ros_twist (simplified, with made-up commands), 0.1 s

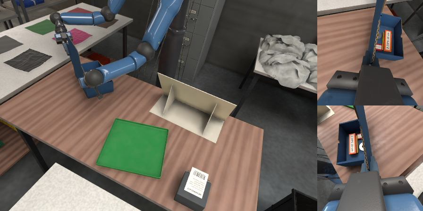R 580 -132 153, -2 74 -67, 100 2 -1, 6. L 576 191 153, 0 -74 -67, -100 -2 1, 6. Base. Camera 760 1061 863, -45 -55 -70, -84 52 12

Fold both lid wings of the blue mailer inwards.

right_twist: {linear: {x: -0.036, y: 0.004, z: 0.000}, angular: {x: -0.09, y: 0.01, z: -0.78}}
right_gripper: {position: 0.000}
left_twist: {linear: {x: -0.036, y: 0.003, z: -0.010}, angular: {x: 0.00, y: 0.00, z: 0.79}}
left_gripper: {position: 0.000}
cmd_vel: {linear: {x: 0.000, y: 0.000}, angular: {z: 0.00}}
